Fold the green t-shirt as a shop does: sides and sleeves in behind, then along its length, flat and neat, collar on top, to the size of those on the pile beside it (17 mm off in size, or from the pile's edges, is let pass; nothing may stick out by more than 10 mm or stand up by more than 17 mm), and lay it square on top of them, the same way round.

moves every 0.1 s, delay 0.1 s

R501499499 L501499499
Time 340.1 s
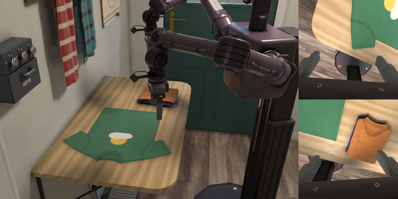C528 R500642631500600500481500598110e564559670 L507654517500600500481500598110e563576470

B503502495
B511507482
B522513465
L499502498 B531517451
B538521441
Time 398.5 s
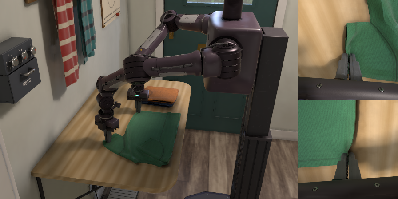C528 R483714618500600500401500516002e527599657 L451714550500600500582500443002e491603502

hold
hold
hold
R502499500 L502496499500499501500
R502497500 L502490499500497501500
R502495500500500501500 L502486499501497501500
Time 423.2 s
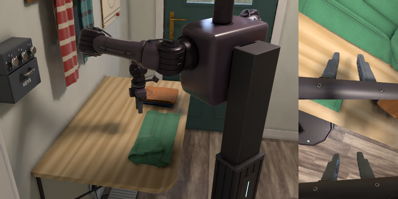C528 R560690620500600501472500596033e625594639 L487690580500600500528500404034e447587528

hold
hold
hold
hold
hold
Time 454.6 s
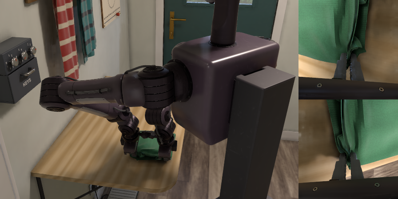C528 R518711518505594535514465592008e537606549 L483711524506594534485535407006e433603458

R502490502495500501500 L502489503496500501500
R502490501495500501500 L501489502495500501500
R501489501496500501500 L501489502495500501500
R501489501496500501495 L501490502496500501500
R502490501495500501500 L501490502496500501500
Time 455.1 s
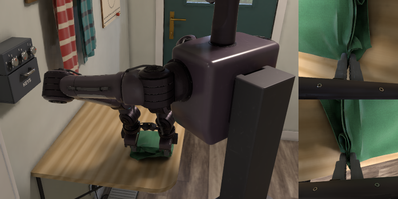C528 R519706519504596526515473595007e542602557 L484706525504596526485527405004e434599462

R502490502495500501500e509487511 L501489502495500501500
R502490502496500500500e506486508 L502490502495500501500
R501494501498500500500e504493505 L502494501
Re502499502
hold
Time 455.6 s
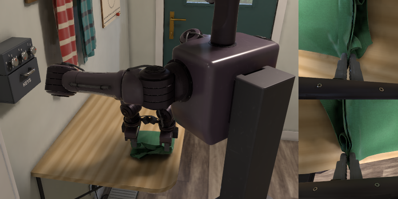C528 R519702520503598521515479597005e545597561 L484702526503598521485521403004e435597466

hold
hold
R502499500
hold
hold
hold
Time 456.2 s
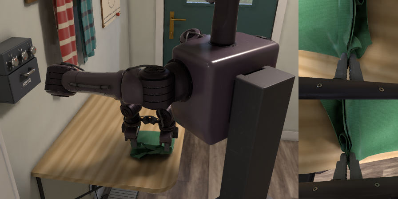C528 R519702520503598521515479597005e545597561 L484702526503598521485521403004e435597466

R501502499 L501503499498500501500
R501504499 L501507499497500501500
R501504499501500500500 L501509500497500500500
R501504499 L501509500498500500500
R501504498501500500500 L502509499498500501500
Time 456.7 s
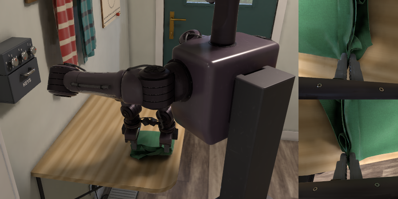C528 R519704519504598522515478596005e544599560 L484706526503599517484517403004e436599469

R501504498 L501509499497500501500
R502504499501500500500 L501508499497500501500
R502504499 L501508500497500501500
R501504499501500500500 L501509499497500501500
R501503499 L501508499497500501515
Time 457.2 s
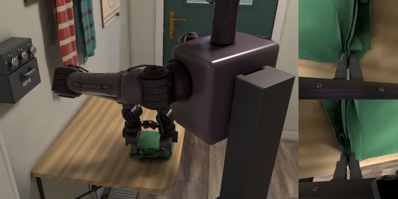C528 R519707519504597523515476596005e543600558 L484711526502599512484512402004e438602473

R501501499 L501505499493500501510
R501500499 L502502499489500502522
L501501497492500502500
L501500495497500501528
L499499493
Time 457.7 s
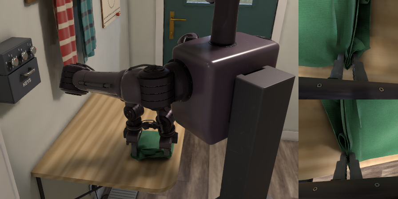C528 R519707519504597524515476596005e543601557 L484713525500600500484500401030e442603479

L499499492500500500516
L500500493
L500500495
L500501496501500500500
L501501496503500500500
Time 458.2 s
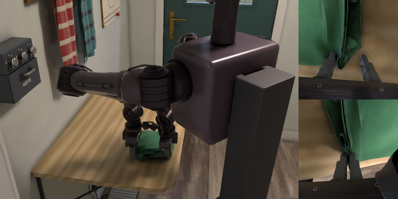C528 R519707519504597524515476596005e543601557 L483713522500600501484501401046e440603477

L501501496504500499500
L501502498506500499500
L501502499508500499500
L501502499509499498500
L501502499
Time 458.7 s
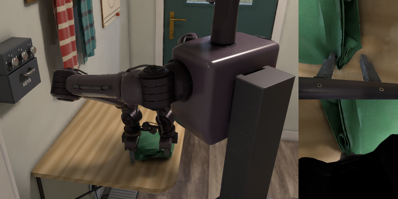C528 R519707518504597524515476596005e543601557 L483714521502599514485514402046e436603468

L501501499501500500500
L501501500
hold
hold
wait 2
L501501500500500500496
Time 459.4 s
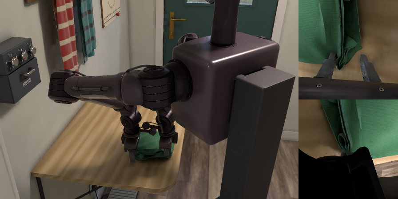C528 R519707518504597524515476596005e543601557 L483714521502599515485515402046e436603467

hold
L501501500500500500492
L501501500501500500500
L501501501501500500496
L501501502501500500500
L502501502502500500496
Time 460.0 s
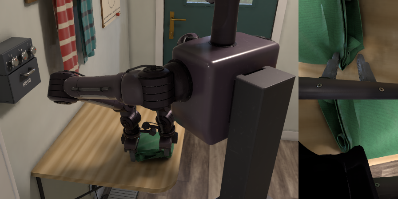C528 R519707518504597524515476596005e543601557 L483714521503599516485517403034e436604467

L502501503502500500500
L501501503502500500496
L501501504503500500500
L502500502503500500496
L502501503503500499500
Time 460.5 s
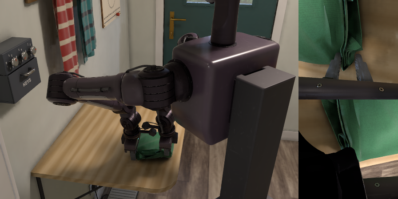C528 R519707518504597524515476596005e543601558 L483714522503598521485521404022e435604465

L502501503503500499496
L501501504504500500500
L501500503504500500496
L502501504505500499500
L502501503506500499496e498501492
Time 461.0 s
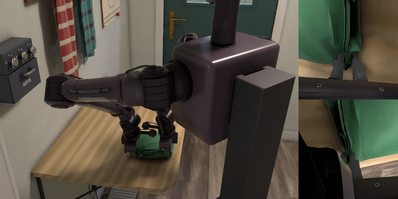C528 R519707518504597524515476596005e543601558 L483714524504596528485529405015e434605461

L502501503507500499500
L502501503508500498494
L502501504509500498494
L502501502510500498500e498510476
L502500502507500499500
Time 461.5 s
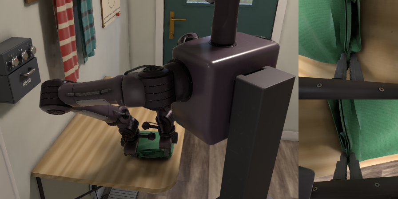C528 R519707519504597524515476596005e543601558 L484714525507590543486544411005e433607452

L501500501
L501501503500500500490
L502500503500500500500
hold
hold
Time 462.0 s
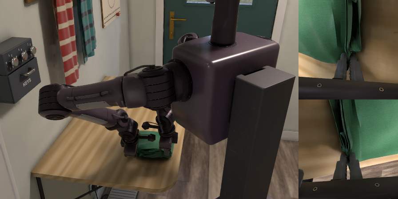C528 R519707519504597524515476596005e543601558 L484713526507589545486545412005e433607451

L501500500
hold
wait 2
R501498500 L502496501497500500500
R501496501 L502491501494500501500
R502495501499500500500 L502489502494501502500
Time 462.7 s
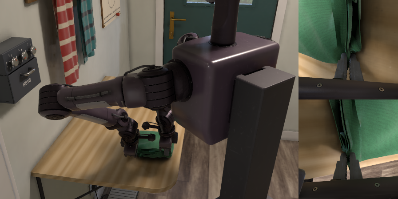C528 R519707518504597524515476596005e543601558 L484713526507590543486544411005e433607451

R502495501 L501489502494500502500
R502495501499500501500 L501489502493500501500
R501495501 L501489501493500501500
R501495501499500500500 L502489501493500501500
R502495501 L501489501493500502500
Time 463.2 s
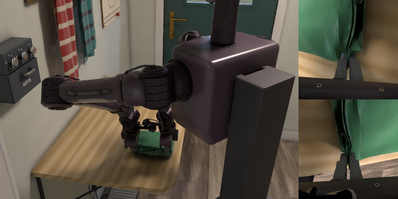C528 R519704519503598522515478596005e545599560 L484707527505595530485531406005e434602460

R502495501 L501489502493500502500
R501496500499500500500 L502490501493500501500
R501497500 L501493500
hold
hold
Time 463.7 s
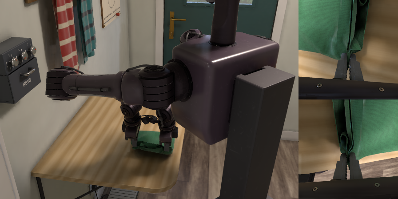C528 R519702520504598520515479597005e545598561 L484702527504598521485521403005e435600465

hold
R501502499 L501504499502500500500
R502505499501500501500 L501508499504500500500
R501506498 L501509498505500499500
R501506498501500500500 L502509498506500499500
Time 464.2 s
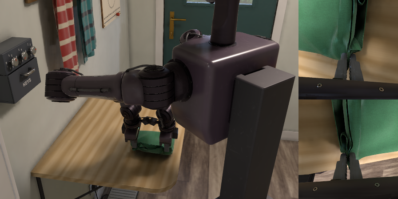C528 R519704520503598521515478596005e545599560 L484705527504597525485525404005e434602462

R501506498e496501496 L501509498506500499500
R501505498501500500500 L501509498505500499500
R501505499 L502509499505500499500
R501505499 L502509499506500499500
R501505498501500500500 L501509498506500499500
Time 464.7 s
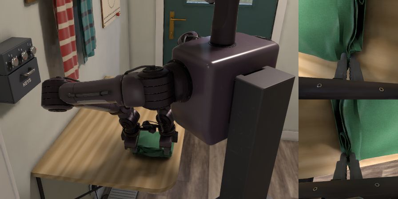C528 R519707519504597523515477596005e543600558 L484710526506594535485535407005e433606455

R501505498 L501508497505500499514
R501503499 L500504498505500500508
L501502498505500500515
R502500500 L501500498505500499500
L500499498505500499514
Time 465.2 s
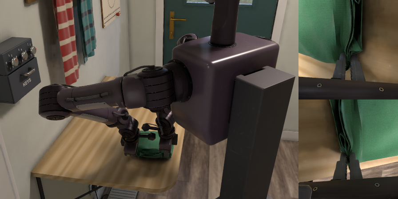C528 R518709518504597524515476596005e542601557 L484713525507590543486544411013e433608449

L500499496504500499500
L500499495504500499517
L500500492504500499500
L499501489503500500507
L499501490503500500500e501504483
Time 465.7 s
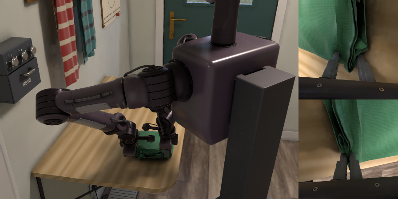C528 R519709518504597524515476596005e542601557 L483711525508585552487553416039e433608442

L499501490503500499500e502506481
L499500491503500499500e501502485
L500498493502500500500e501501489
L500496495501500500500e501500490
L501493496502500500500
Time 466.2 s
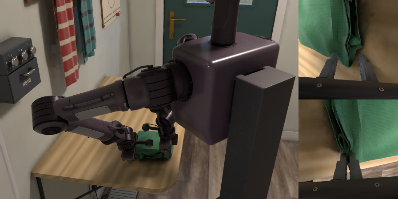C528 R519709518504597524515476596005e542601557 L482711521509582557487558419040e434609434

L500492493503500500500
L500493491504500499500
L500496494
hold
hold
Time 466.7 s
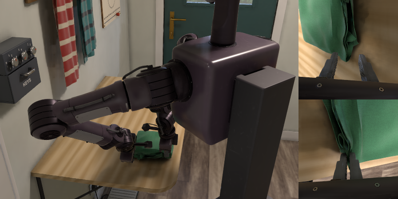C528 R519709518504597524515476596005e542601557 L482707517510579561488562422040e434608428

hold
hold
R501501499 L502501499496500501500
R501501499501500500500 L502502499491500502500
R501501500 L501502501489500502500
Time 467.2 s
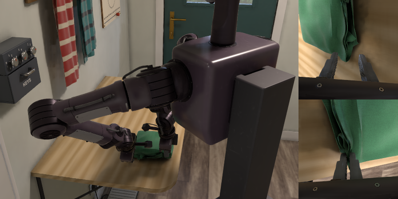C528 R519709518504597524515476596005e542602556 L482708517509581557487558420040e434608430

R501502500501500500500 L501502501489500502497
L502503500490500502500
R501501499 L502503500490500502500
R501501499501500500500 L501502500489500502500
R502502499 L501502501489500502500
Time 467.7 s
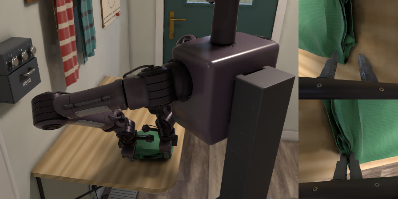C528 R518710518504597525515474595005e541602556 L482710518507591542486542410037e433608440

R502502499 L502502501490500503500
R501502499501500500500 L502503500490500502500
L502502500489500502500
R501501499 L501502500490500502500e505498529
L501501500494500502500
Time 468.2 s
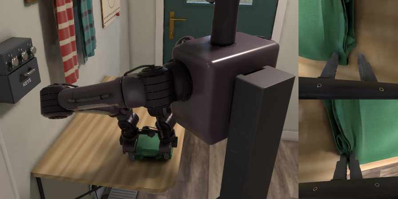C528 R518711518504596527515473595005e540603554 L482711518503598521485521403037e434608457

R502501500
hold
L501499499500500500492
hold
hold
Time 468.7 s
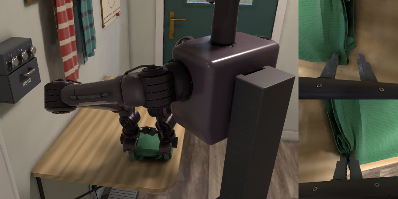C528 R519711518504596527515472595005e540603554 L482712518502599517485517403037e435608459

hold
L501499500500500500493
L502499501
L502500502500500500493
L502500503
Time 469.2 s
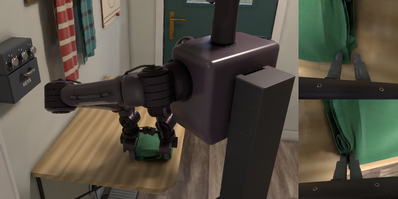C528 R519711518504596527515472595005e540603554 L482712519503599517485517403015e435608460

L502499504500500500494
L502499504
L502500503500500500495
L502500503
L502499503
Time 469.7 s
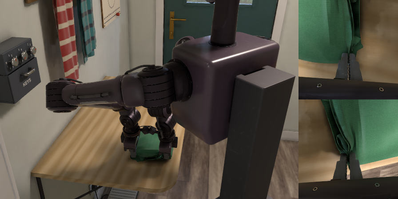C528 R519711518504596527515473595005e540603554 L483712521503599517485517403002e435608461

L501499503
L501499503
hold
L502500501
hold
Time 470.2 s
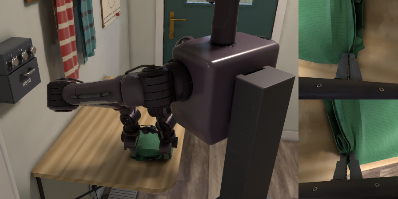C528 R519711518504596527515473595005e540603554 L483712522503599517485517403002e436608462

L501499500
L501499500
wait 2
L501498501
L501496501
L502496502
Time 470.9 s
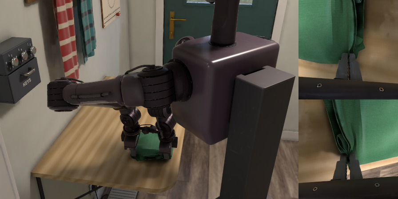C528 R519711518504596527515473595005e540603554 L483711522503599517485517403002e436608462

L502497503
L502498504
L502499504
L502500504
L502500505
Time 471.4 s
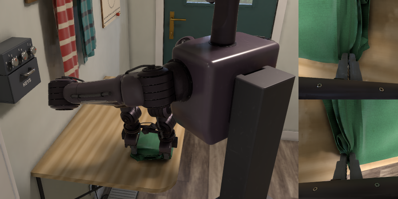C528 R519711518504596527515473595005e540603554 L483710524503599517485517403002e436608464

L503500506
L503500507
hold
L501499501
hold
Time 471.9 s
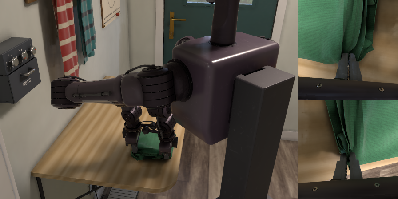C528 R519711518504596527515473595005e540603554 L484711527503599517485517403002e437608467

hold
L502500501499500501500
L502501501497500501500
L502502501496500501500
L501502501496500501500
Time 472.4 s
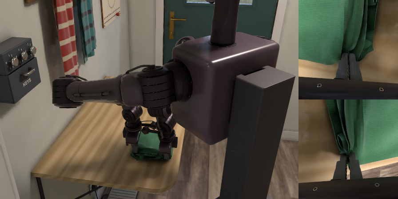C528 R519711518504596527515472595005e540603554 L484711528502599513485513402002e438609470

L501502501497500501500
L501502501496500501514
L501501500493500501512
L500500499491500502524
L500501497492500502500
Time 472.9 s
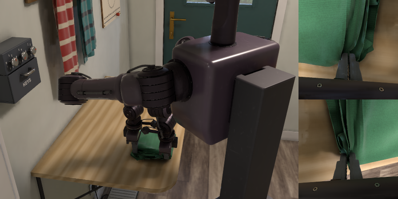C528 R519711518504596527515472595005e540603554 L484712528501600504484504401006e440609475

L501500495493500501525
L500500493494500501500
L500500493495500501524
L500500493498500501500
L500501494502500500500
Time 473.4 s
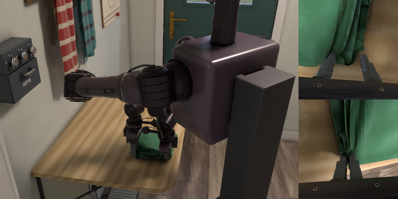C528 R519711518504596527515472595005e540603554 L483712525499600492485492402048e443609480

L500502494505500499500
L500502494507500499500
L500502495508500499500
L501503498509500499500
L501503500510500498500
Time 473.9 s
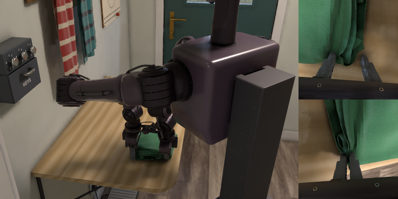C528 R519711518504596527515472595005e540603554 L483713523501600506485506401048e439610470

L501502500509500498500
L501501499505500499500
hold
hold
L501501500500500500497
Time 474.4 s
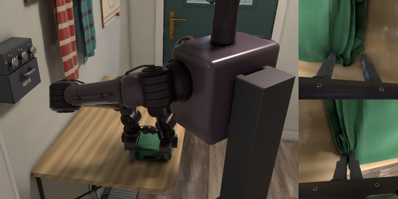C528 R519711518504596527515472595005e540603554 L483714523502599515485515402047e437610464

L501501500501500500492
hold
L502501501501500500488
L502501503502500500500
L502501503502500500496
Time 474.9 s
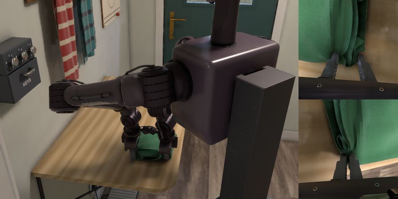C528 R519711518504596527515472595005e540603554 L483714523503599517485517403036e436610463

L501501502502500500500
L501501503502500500496
L501501504503500499500
L501501503503500499496
L502501504503500500500
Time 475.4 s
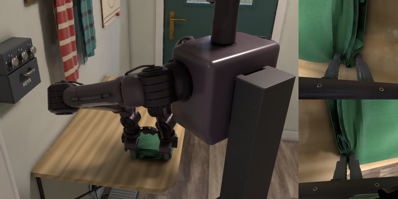C528 R519711518504596527515472595005e540603554 L483714524504598521485522404025e436610461

L502501503503500500495
L502501504504500499500
L501501502504500499496e498498495
L502501503505500499500
L502501502506500499496
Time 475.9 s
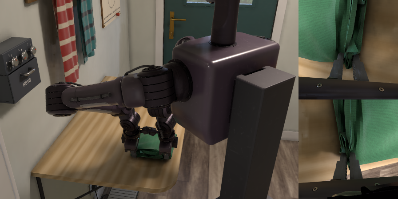C528 R519711518504596527515472595005e540603554 L484714526505596528485529405016e435610458

L502501502506500499500
L502501502507500499495
L501501503509500499500
L501501502510501498495
L502501502511500498495
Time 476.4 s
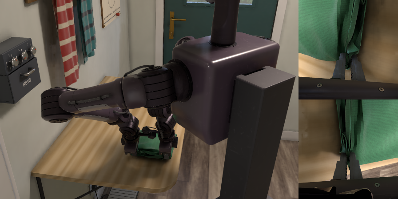C528 R519711518504596527515472595005e540603554 L484713527507590543486543411007e434611449

L502502502512500498500
L502502502511500498500
L502502502509500498500
L502502503505500499500
hold
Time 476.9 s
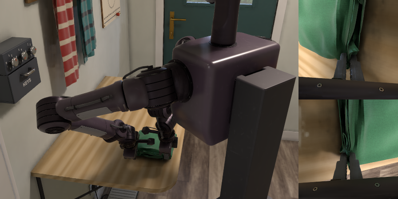C528 R519711518504596527515472595005e540603554 L484713527509581558487559420006e434612441

hold
hold
R501497501 L502499504497500500500
R501494501499500500500 L502495504494500501500
R502494502498500500500 L502492503492500502500
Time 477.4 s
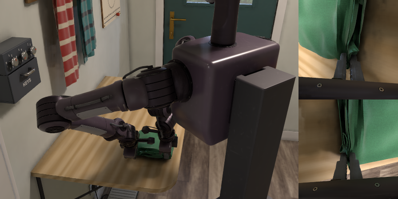C528 R518710518504596527515473595005e541602555 L484712528509584554487555417006e434612443

R502493501 L502490500492500502500
R501492500499500500500 L501489501492500501500
R501493500498500500500 L501490500492500501500
R502493501498500501500 L501491500492500502500
R502493502 L502491501492500502500
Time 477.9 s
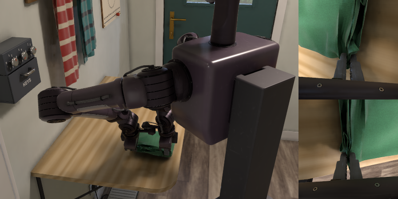C528 R519706519504597523515476596005e543600558 L484707528506591540486541410006e433608451

R501493502499500500500 L501491501491500502500
R501493501498500500500 L501490501491500502500
R502493501 L501491500492500501500
R502494501499500500500 L501492500492500501500
R501496500499500500500 L501494500
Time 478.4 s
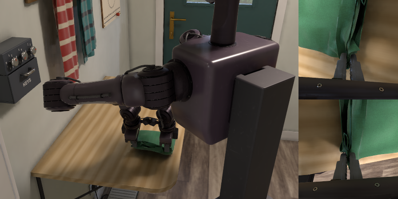C528 R519703520503598521515478596005e545598560 L484703529505596527485527405006e434606458

hold
hold
R502494502499500501500 L501494502498500501500
R503488505498500501500 L502489504497500501500e503491514
R503486506498500500500e509487509 L503486506497500501500e503490514
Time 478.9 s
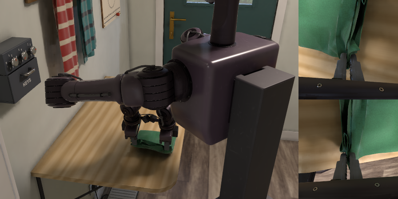C528 R519699521503598519515481597005e548595563 L484699530504597522485523404006e435603464

R503486505498500500500 L503486506496500501500
R502486505498500501500e505478504 L502486505496500501500
R502486505497500501500e507476504 L502486505497500501500
R502485504497500500500 L502485505497500501500
R502484504 L502485504497500500500
